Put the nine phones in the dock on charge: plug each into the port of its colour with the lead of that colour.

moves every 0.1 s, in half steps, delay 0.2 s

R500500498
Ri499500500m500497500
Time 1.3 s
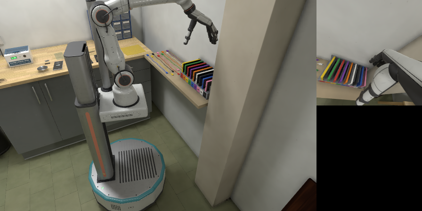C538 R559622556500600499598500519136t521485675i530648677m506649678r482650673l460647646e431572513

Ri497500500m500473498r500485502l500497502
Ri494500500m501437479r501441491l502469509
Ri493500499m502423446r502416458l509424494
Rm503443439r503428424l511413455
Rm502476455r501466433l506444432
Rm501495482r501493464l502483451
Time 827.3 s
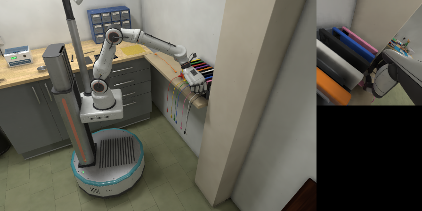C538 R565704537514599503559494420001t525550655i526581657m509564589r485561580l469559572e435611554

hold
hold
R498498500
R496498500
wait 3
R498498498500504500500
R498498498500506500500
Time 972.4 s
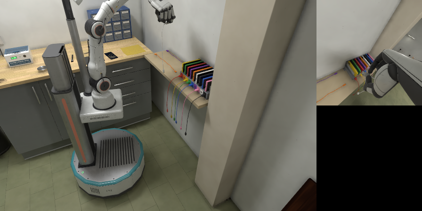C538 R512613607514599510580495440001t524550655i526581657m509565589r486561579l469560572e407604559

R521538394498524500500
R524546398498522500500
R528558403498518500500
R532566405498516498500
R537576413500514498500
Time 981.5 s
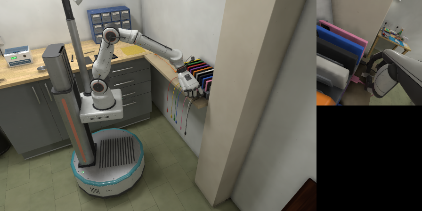C538 R559709534521597508543498410000t522551655i535579657m509564589r486561579l469560572e431609553

R496500500t504514493i495488493
R490502495t504512494i501488493m500501499
R492498495t503508496i502492496
Rt502507497i501493497
Rm500500501
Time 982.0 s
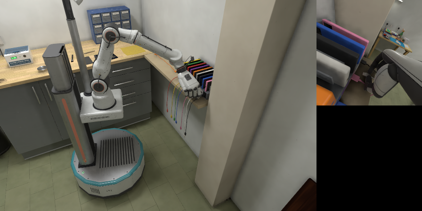C538 R558710535521597508546498411001t523551656i526581658m509564589r486561579l469560572e431609553

Rm500499502r500500501l500499501
Rt501507497
Ri501494496m500499502l501499501
Rr499500501
hold
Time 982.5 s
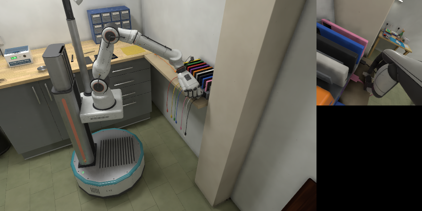C538 R558710534520598508546498411001t524550656i526581658m509564590r486561580l469559573e430609553

Ri501494497m500500501r500499501l501500501
hold
hold
hold
hold
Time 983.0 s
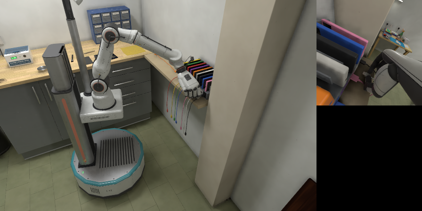C538 R558710534520598508546498411001t524550656i526581658m509563592r486560582l469559574e430609553

hold
R498500500
R498502500
hold
hold
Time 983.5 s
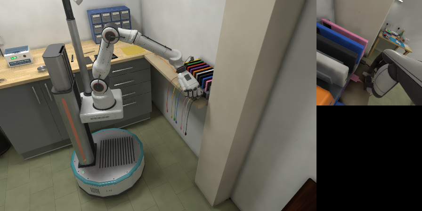C538 R558710534521598508546498411000t524550656i526581658m509563592r486560582l469559574e430609553

R498500500i501493497
Rt501508496m500500499r499501499l500500499
Rt501509496i502492496m500501498r499501498
Ri502491496l500501499
Rt501510495i502490495l500501499
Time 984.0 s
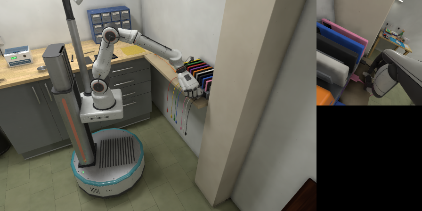C538 R558710534521598508546498411001t524550656i525581658m509563591r486560581l469559574e430609553

Rm500500499r500501499
hold
hold
hold
R498502500
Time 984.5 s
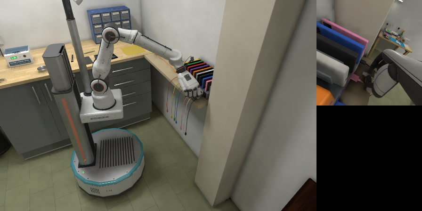C538 R558710534520598508546498411001t524550656i526581658m509564589r485561580l468560573e430609553

hold
hold
hold
hold
hold
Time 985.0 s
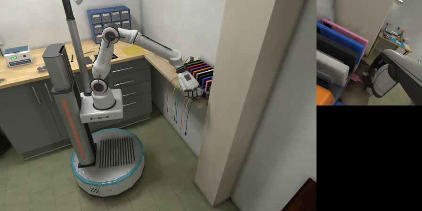C538 R558710534521598508546498411001t524550656i526581658m509564589r485561580l468560573e430609553

hold
Rt501510496
R498504500t501509496i502491496
Ri501492496
Rt501508496
hold
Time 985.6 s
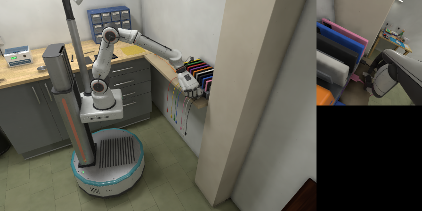C538 R558710534521598508546498411001t524550656i526581658m509564589r485561580l468560573e430609553

hold
Rt501508497
hold
hold
hold
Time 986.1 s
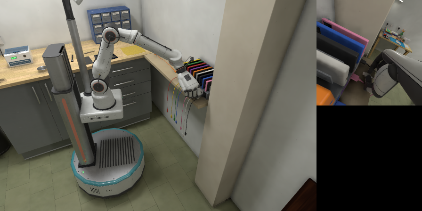C538 R558710535521598508546498411001t524550656i525581658m509564589r485561580l468560573e431609553

Rt501510496i502491495
R498500498t501511495i502489494
hold
hold
hold
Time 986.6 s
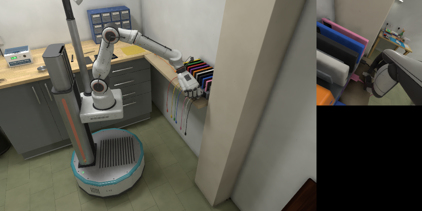C538 R558710534520598508546498411001t524550656i526581658m509564589r485561580l468560573e430609553

hold
hold
R498498500
R498492500
R498486500t501510495i502490495r500500499
R498482498t501508497i502493497
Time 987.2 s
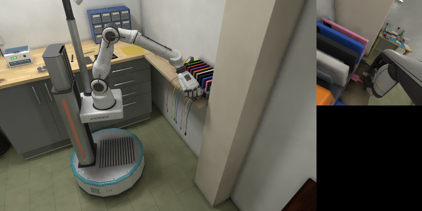C538 R558710534520598508546498411001t524550656i525581658m509564589r485561580l468560573e430609553

R500480500t501507497i501494497
R500480500m500500501r500500501l501499501
R504484504498502498500
R506488505m500499502r500499501
R509492507
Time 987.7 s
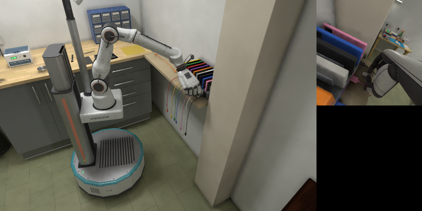C538 R558706535521598508546498411001t524550656i526581658m509564589r486561580l468559572e429609553

R511494507
R511498507498500498500
R510498505
R508498503
R504498502
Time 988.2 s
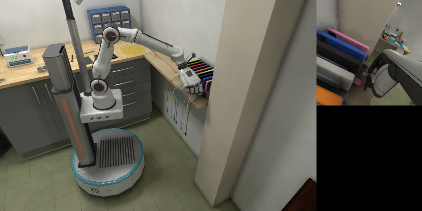C538 R561704536522597507545496411000t524550656i525581658m509563591r486560581l469559573e431609554

R500498502
hold
hold
hold
hold
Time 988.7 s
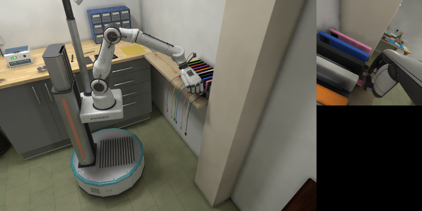C538 R562704537522597506545496411000t524550656i525581658m509563591r486560581l469559573e432610554

hold
hold
hold
R502498500
R504498502
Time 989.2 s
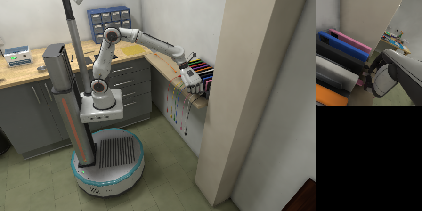C538 R562704537522597506545496411000t524550656i525581658m509563591r486560581l469559573e432610554

R504498502
R504498502
R504498502
R504498504
R502498502
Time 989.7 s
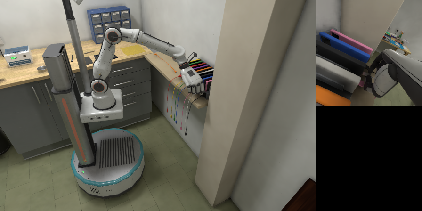C538 R564704537522597506545496411000t524550656i525581658m509563591r486560581l469559573e433610554

hold
hold
hold
hold
hold
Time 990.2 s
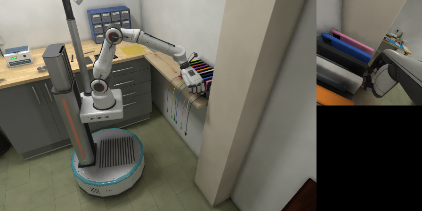C538 R565704538522597506545496411000t524550656i525581658m509563591r486560581l469559573e434611554

R500498500
hold
R500498500
R500498500
hold
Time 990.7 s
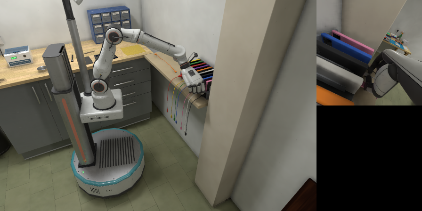C538 R565704538522597506545496411000t524550656i525581658m509563591r486560581l469559573e434611554

hold
hold
hold
hold
hold
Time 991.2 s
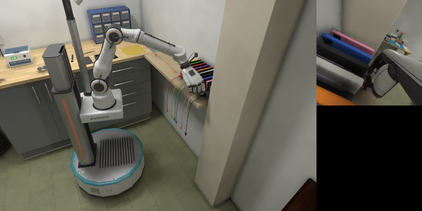C538 R565704538522597506545496411000t524550656i525581658m509563591r486560581l469559573e435611554

hold
hold
hold
R496498500
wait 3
R498498500
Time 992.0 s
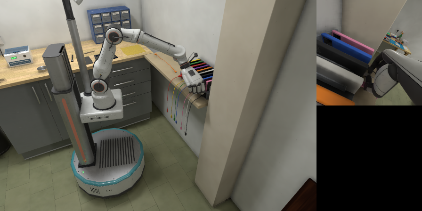C538 R565704538522597506545496411000t524550656i525581658m509563591r486560581l469559573e434611554

R498498502
hold
hold
hold
R500498500
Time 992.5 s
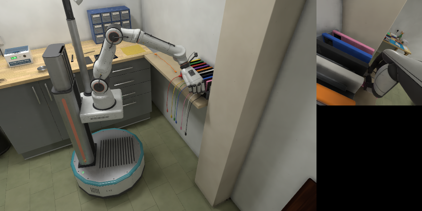C538 R565704539522597506545496411000t524550656i525581658m509563591r486560581l469559573e434611554

hold
hold
Rt501507497i501493496
hold
Ri501492496m500501499r500501499
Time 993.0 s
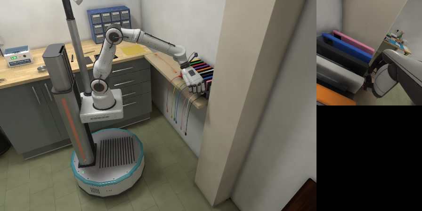C538 R565704539522597506545496411000t524550656i525581658m509563591r486560581l469559573e435611554

Ri501493497
Rr500501500
Rm500500501r500500501
hold
hold
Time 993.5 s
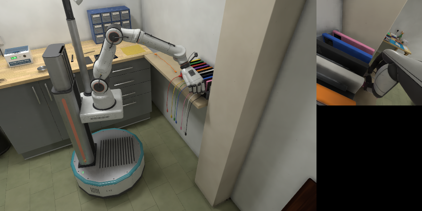C538 R565704539522597506545496411001t523550656i525581658m509564590r486561580l469559573e435611554

hold
hold
hold
hold
R498498498
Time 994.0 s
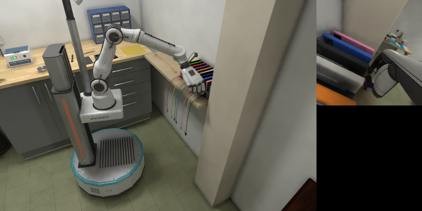C538 R565704539522597506545496411001t523550656i525581658m509564591r486561581l469559573e435611554

Rt502508497i502492496m500500499r499500499
R496498496t502508496l501501499
R494498497m500500498r500501498
Rl500501499
hold
hold
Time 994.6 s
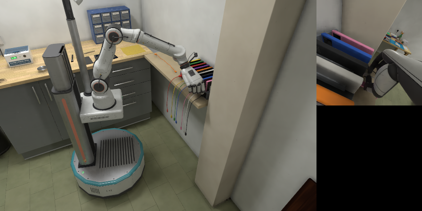C538 R565704538522597506545496411001t524550656i526581658m509564590r486561580l469559573e434611554

hold
hold
hold
R500498498
hold
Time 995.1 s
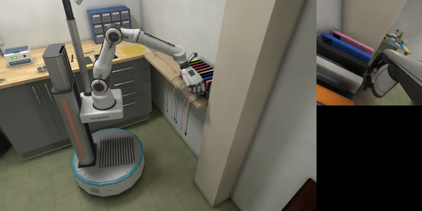C538 R565704538522597506545496411001t524550656i526581658m509564589r486561580l468560572e434611554

R500498500
hold
hold
hold
hold
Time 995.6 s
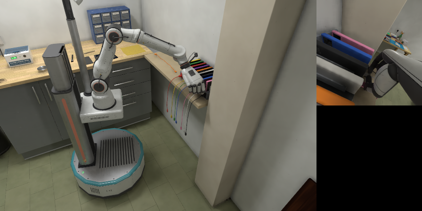C538 R565704538522597506545496411001t524550656i526581658m509564589r486561580l468560572e434611554

hold
hold
hold
hold
hold
hold
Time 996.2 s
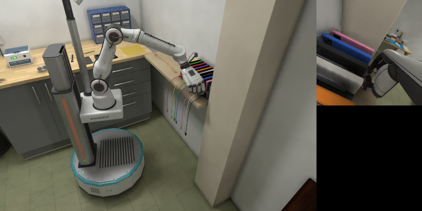C538 R565704538522597506545496411001t524550656i526581658m509564589r486561580l468560572e434611554

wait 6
R500498500
hold
hold
R500498500
hold
hold
Rt503509496i501491495
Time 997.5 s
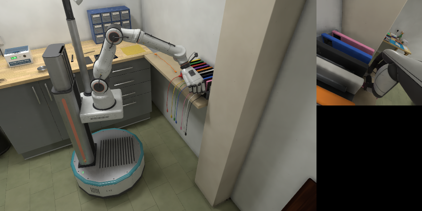C538 R565704538522597506545496411000t524551656i526581658m509564589r486561580l468560572e435611554

Rt503511495i501490494
Rt504512495i502488494
Rt503513494i502487493
Rt504515493i503486492
hold
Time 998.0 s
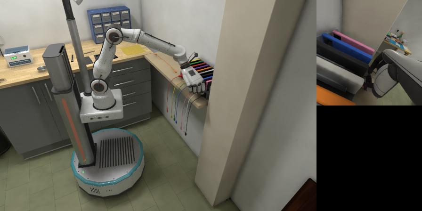C538 R565704538522597506545496411001t524550656i526581658m509564589r486561580l468560572e435611554

Rt504514493i503487493
Rt503515493i502486492
hold
hold
R500498500t503513494i502489494
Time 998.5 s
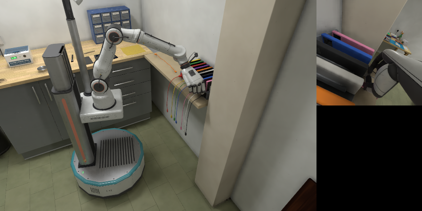C538 R565704538522597506545496411001t524550656i526581658m509564589r486561580l468560572e435611554

Rt503514493i502488493
Rt504515492i503486492
Rt504516492
hold
hold
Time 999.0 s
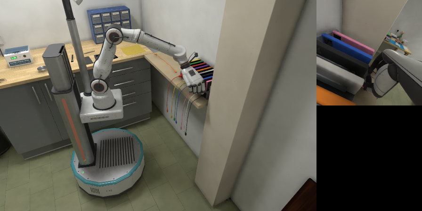C538 R565704538522597506545496411001t524550656i526581658m509564589r486561580l468560572e435611554

hold
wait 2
R502498502t504517491i503484491
Rt504518491
hold
R502498502i502483490
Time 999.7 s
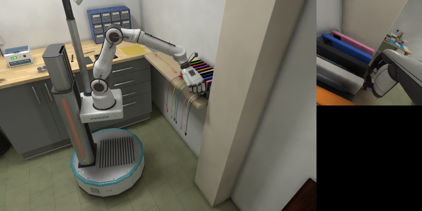C538 R565704538522597506545496411001t524550656i526581658m509564589r486561580l468560572e435611554

hold
hold
hold
hold
hold
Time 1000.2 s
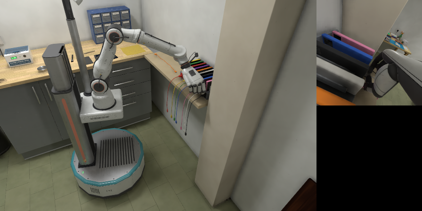C538 R566704538522597506545496411000t523551656i527581658m509564589r486561580l468560572e435611554

R500498504502502500500
R500498504502504498500
R500498504500506498500
R500498504500506498500
R500500504502506498500
R500498504502506498500
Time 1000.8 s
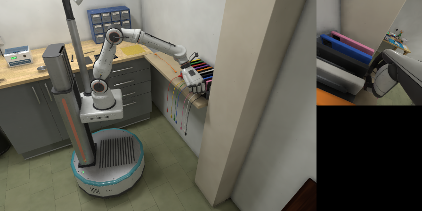C538 R565704538523597506542496409000t524551656i527581658m509564589r486561580l468560572e435611555

hold
R502498504
hold
Rt505519490
hold
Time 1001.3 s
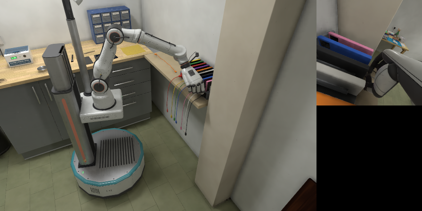C538 R565704539524597506539496408000t524551656i527581658m509564589r486561580l468560572e436611555

hold
Rt506520489i503482489
hold
R504498506i502481489
Ri499481488
hold
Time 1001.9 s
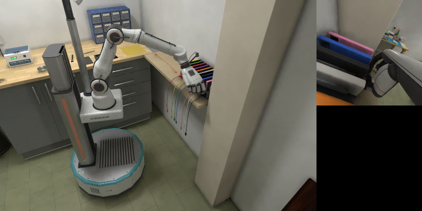C538 R566704539524597506539496408000t525552655i531581658m509564589r486561580l468560572e436611555

Ri504481489
hold
hold
hold
Rt502518491i503483490
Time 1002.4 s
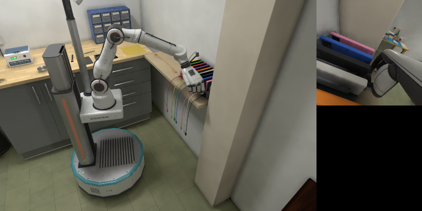C538 R566705539524597506539496408000t526551656i525581659m509564589r486561580l468560572e436611555

R500498498t502516492i503485491
Rt502515493i503486492
Rt502514493i503487492
hold
R500498498t502513494i502488493
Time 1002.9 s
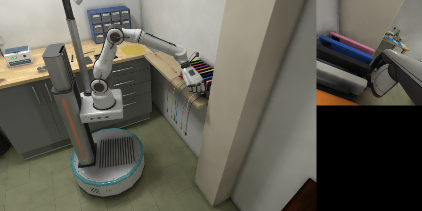C538 R566705539524597506539496408000t526551656i526581659m509564589r486561580l468560572e436611555

hold
hold
Rt502513494
hold
hold
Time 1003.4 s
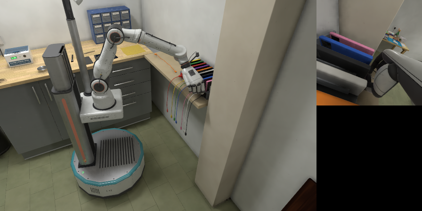C538 R566705539524597506539496408001t526550656i525581658m509564589r486561580l468560572e436611555

R498496498i502489494
hold
R496498498t501511495i502490495
Rt500508496i501493496
Rt500507496i501494496
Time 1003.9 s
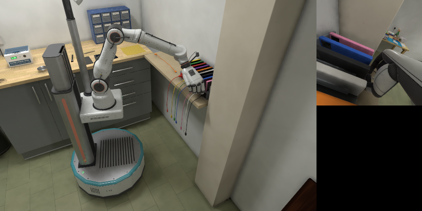C538 R566704539524597506539496408000t526550656i525581658m509564589r486561580l468560572e436611555

hold
Rt500507497m500500501r499500500l501499501
hold
hold
hold
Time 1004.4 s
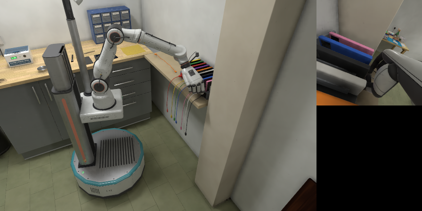C538 R566704539524597506539496408001t526551656i525581658m509564590r486561580l469559573e436611555

R498498498
R496498498
R496498498
hold
hold
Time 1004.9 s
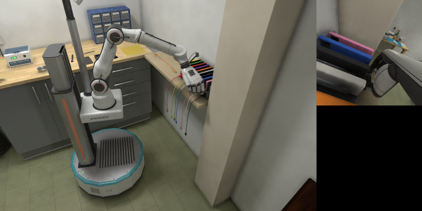C538 R565704539524597506539496408001t526550656i526581658m509564590r485561580l469559573e436611555

hold
hold
R498496498500498500500t499508496i501492496
R498496498498494500500m500500499
R500496498498492502500t500509496l501500500
